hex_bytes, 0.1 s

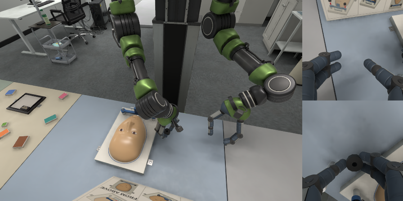R 46 564 348, 2 100 1, -82 3 -57, 21, tips 0 -18 145, 12 20 147, -12 20 146. L 226 489 274, -40 80 -44, -81 -8 59, 40, tips 0 29 146, 12 -28 146, -12 -28 147. Base. Camera 1425, -3 72 69, 100 5 0

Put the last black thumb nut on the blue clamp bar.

7198997867EF831866F32800800800800800800800800800800800800800800800AF2800800800800800800800800800800800800
